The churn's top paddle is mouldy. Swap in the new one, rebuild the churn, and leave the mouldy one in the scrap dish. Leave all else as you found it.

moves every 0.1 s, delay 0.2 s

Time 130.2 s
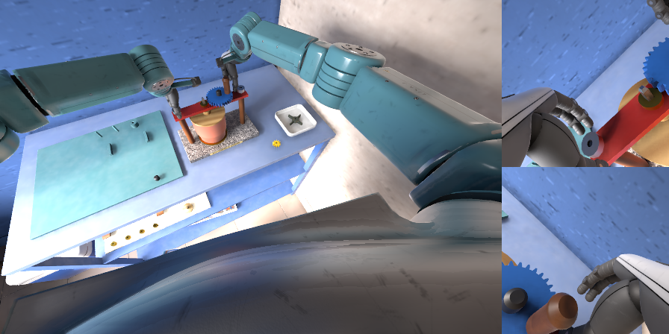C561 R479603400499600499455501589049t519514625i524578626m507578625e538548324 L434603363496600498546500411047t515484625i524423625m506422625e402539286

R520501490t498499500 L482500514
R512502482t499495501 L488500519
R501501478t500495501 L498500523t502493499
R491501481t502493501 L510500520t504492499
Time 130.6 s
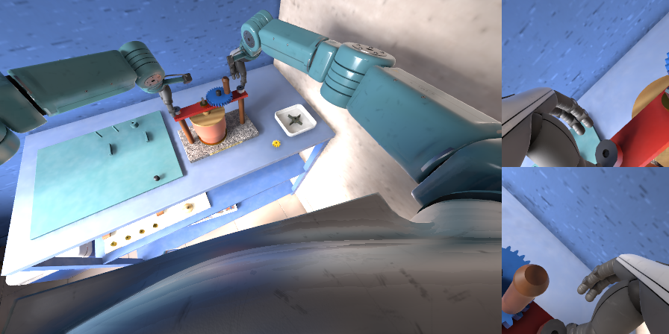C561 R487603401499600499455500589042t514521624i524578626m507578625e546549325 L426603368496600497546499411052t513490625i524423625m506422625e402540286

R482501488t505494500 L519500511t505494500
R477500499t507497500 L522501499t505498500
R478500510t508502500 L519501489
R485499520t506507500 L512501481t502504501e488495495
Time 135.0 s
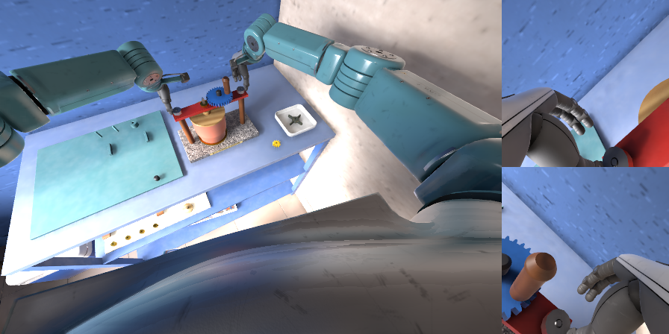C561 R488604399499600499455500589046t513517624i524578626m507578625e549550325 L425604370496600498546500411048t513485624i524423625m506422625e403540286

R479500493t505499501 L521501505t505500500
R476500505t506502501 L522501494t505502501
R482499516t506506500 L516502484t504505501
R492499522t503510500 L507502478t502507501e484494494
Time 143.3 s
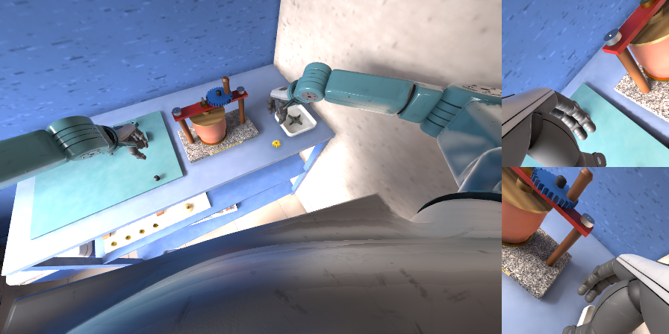C561 R521618367499600500458500591044t515517624i524576625m507576625e595557311 L408616327499600500532500405029t516475624i524432625m506431625e371548251

R504547497500501500500 L494544491501493500500
R503540498 L497537495500494499500
R501527499 L498526498500496499500
R500513500 L499512499500498500500
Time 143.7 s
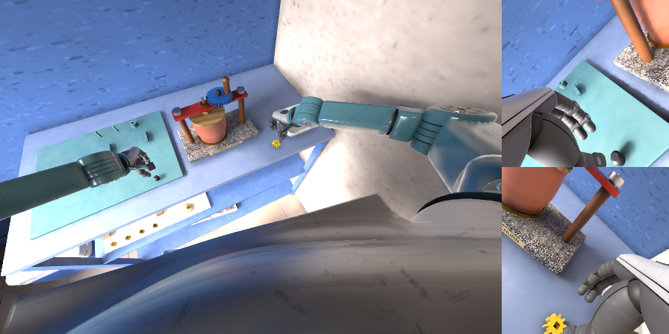C561 R524638365500600500459500591044t515517624i524576625m507576625e594566307 L405635322500600500542500409029t516475624i524432625m506431625e372555248

hold
hold
L500500501
hold
L500500500
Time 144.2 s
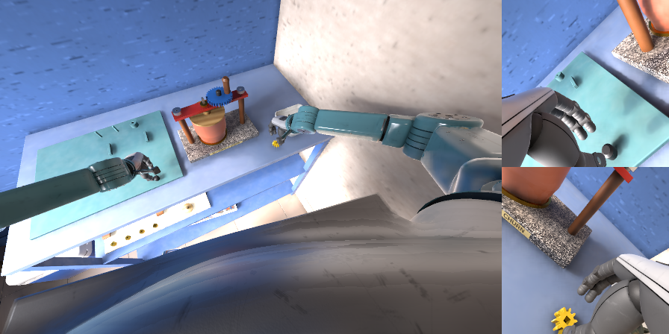C561 R524643364500600500459500591044t515517624i524576625m507576625e592569306 L404640321500600500545500411029t516475624i524432625m506431625e373559248

R501503499500503500500 L502503499
R503510496500508499500 L505512498
R503516495500509499500t500506500i500496500m500495500 L505517498t500495500i500505500m500505500
R501517498500505500500 L503517499
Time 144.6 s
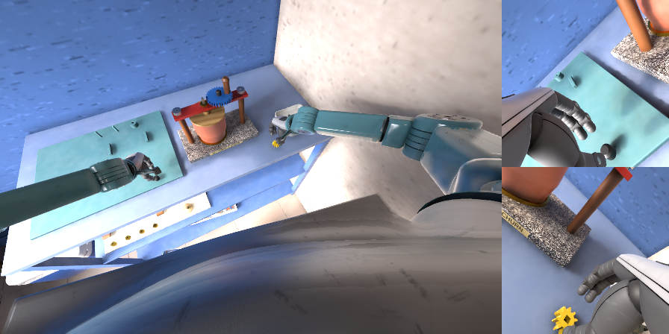C561 R524644364500600500462500592044t515517624i524576625m507576625e592569306 L405641321500600500545500411029t516475624i524432625m506431625e373559248

R500513500t500506500i500496500m500495500 L501512500t500495500i500506500m500505500
R500507500t500505500i500496500m500495500 Lt499495500i500506500m500506500
Rt500504500i500496500m500495500 L500501500i500506500m500505500
Rt500505500i500496500m500495500 Lt500496500i500506500m500506500
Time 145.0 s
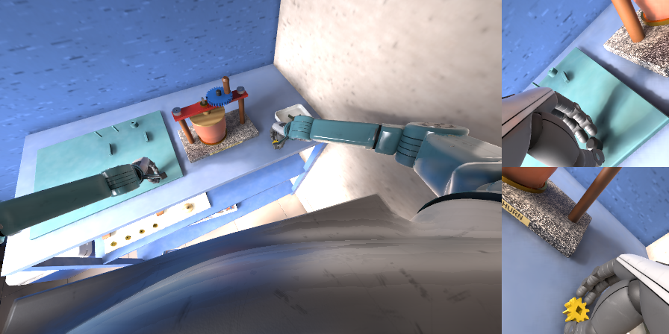C561 R525650363500600500468500595033t515523624i524572625m507571625e590574304 L406647321500600500545500411018t516470624i524438626m506437626e375563249

Rt500501500i500496501m500499500 Lt500499500i499503500m500501500
Rt500502499i500501500m500499499 Lt501494498i499502499m500503498
Rt501507498i500499499m500497498 Lt501489496i499503498m500504497
Rt501512497i499497499m499495498 Lt501488496i499504498
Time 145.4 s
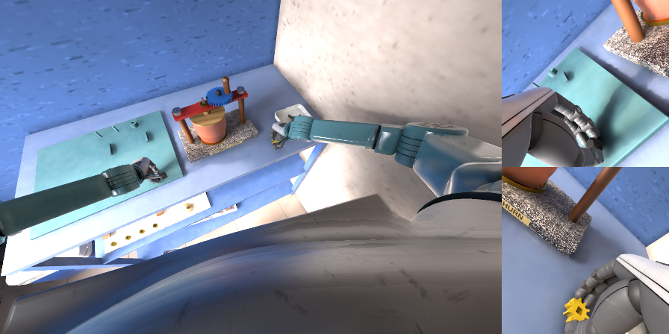C561 R525650363500600500468500595029t515524625i524568626m507568626e590574304 L406647321500600500545500411013t515470625i524442626m507440626e376563249

R500497500t501514497i499495499m499494498 L500497500t501491498
R499490499t501512498 L500490501t500492498
R496480497i499494499e505489504 L501480504500502500500
R490471493500499500500i499493498 L502472509500503500500
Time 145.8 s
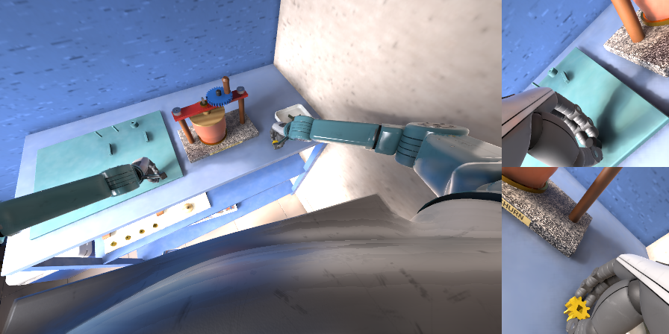C561 R525650363500600500468500595025t515527624i524569625m506566624e590574304 L406646321500600500545500411012t515468624i524442625m507440625e375563249

R484464490500498500500m501496499 L503465514500504500500e495480507
R478459486500498500500 L505458519500505500500
R475456485500498500500 L505454523500506500500
R472456485500497500500 L505454524500506500500
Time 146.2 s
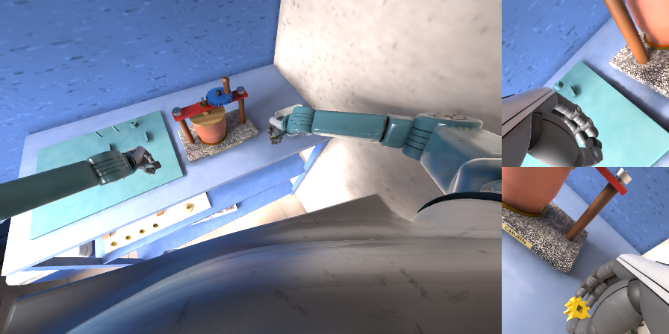C561 R519637360500600500466500594025t515527624i524569625m506565624e592569306 L407633325500600500540500409012t515468624i524442625m507440625e373557250

R470457487499497500500 L506454524500506500500
R468457492499498500500 L506454525500506500500e503477515
R466459498500498500500 L506454525500506500500
R464461505500497500500e469486521 L505454525500506500500
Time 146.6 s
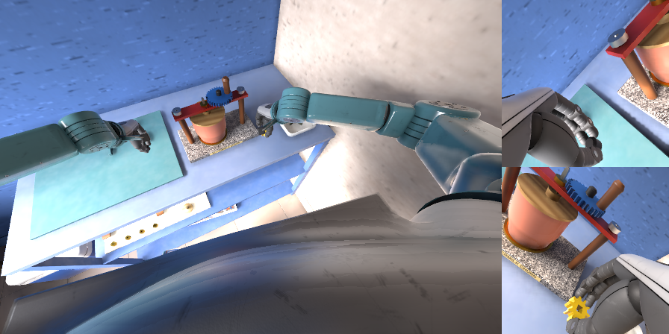C561 R507618354500600500463500593025t515527624i524569625m507565625e589566310 L409614336500600500532500405012t515468624i524442625m507440625e373549255

R463463511 L506456524500506500500
R462465517500498500500 L505459522500506500500
R462467521500497500500 L504469517500504500500
R462469524500497500500 L502484509500502500500
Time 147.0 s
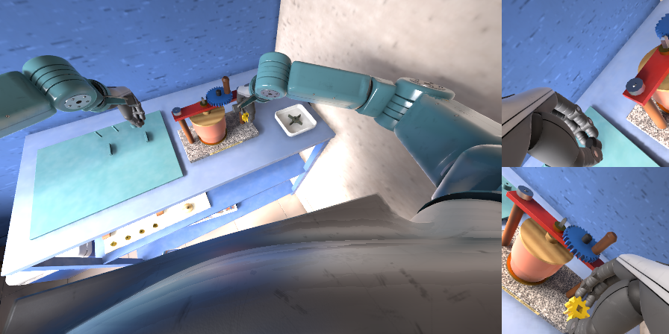C561 R492601357500600500460500592025t515527624i524569625m507565625e576560319 L412594346500600500523500403012t515468624i524442625m507440625e375540261

R461471525500498500500
R460474526501498500500
R460480527501497500500m500497500
R459490528
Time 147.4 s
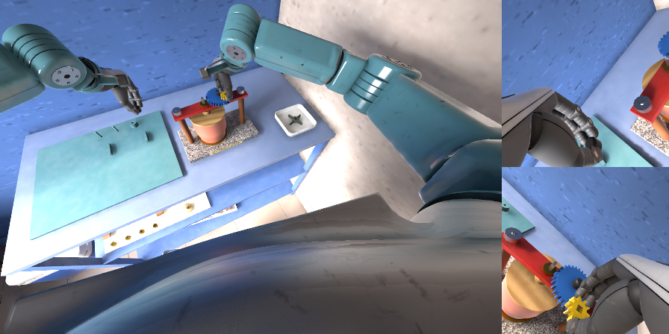C561 R475588367501600499456501590025t515527624i524569625m507565625e558553324 L413588349500600500520500402012t515468624i524442625m507440625e377536264

R465504524501498501500
R477520516501498501500
R490524508
R498516503
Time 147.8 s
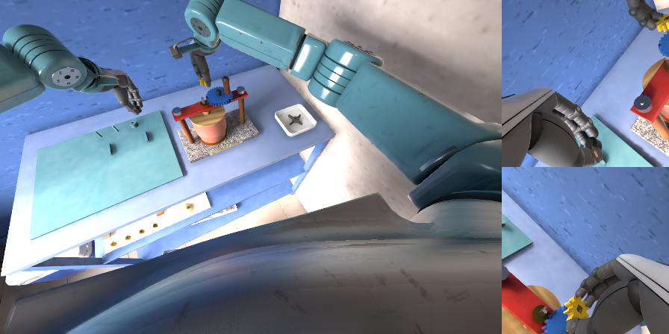C561 R460586377501600499453501588025t515527624i524569625m507565625e538547324 L413588349500600500521500402012t515468624i524442625m507440625e377536264

hold
hold
hold
R495504492502503500500e499500500
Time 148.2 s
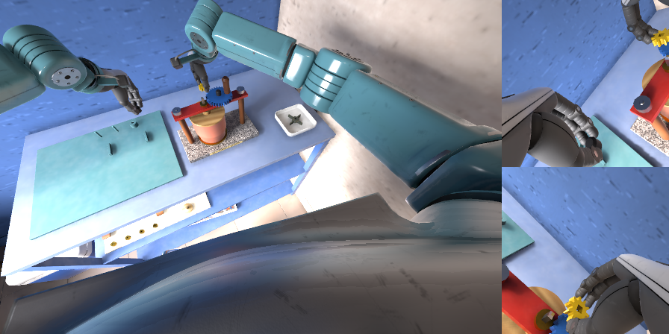C561 R458591379500600500453500588025t515527624i524569625m507565625e534550323 L413588349500600500521500402012t515468624i524442625m507440625e377536264

R491507485503506499500
R492509486502505499500
R497509493501503500500
R500509498 L500500500
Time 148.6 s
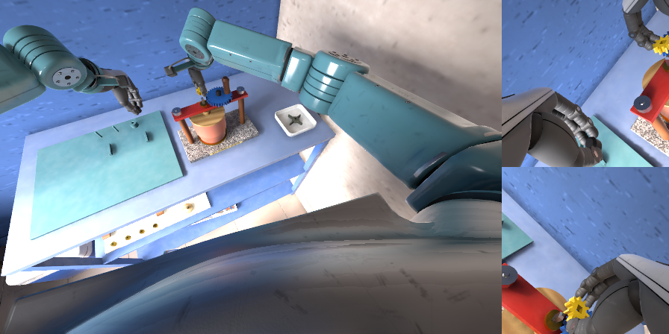C561 R456594375501600503457498590025t515527624i524569625m507565625e533550322 L413588349500600500521500402012t515468624i524442625m507440625e377536264

R500508500500501500500
R500508500
R499507500
R500506500500502500500
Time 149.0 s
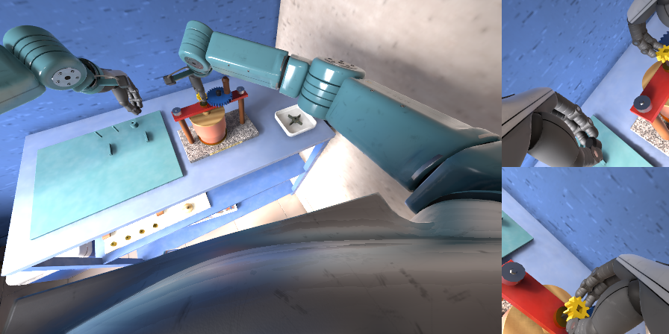C561 R455597374501600503460498591025t515527624i524569625m507565625e533552322 L413588349500600500521500402012t515468624i524442625m507440625e377536264

R500504500500505500500
R500503500
R500503500
R500503500500496500500
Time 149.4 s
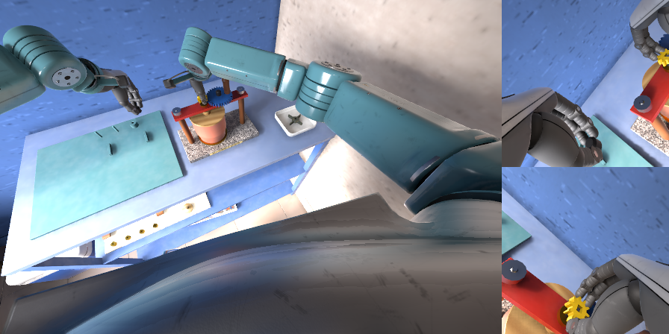C561 R455599374501600503463498593025t515527624i524569625m507565625e532553321 L413588349500600500521500402012t515468624i524442625m507440625e377536264

R500503500500492500500
R500503500500490500500
R500504500500490500500
R500505500500494500500
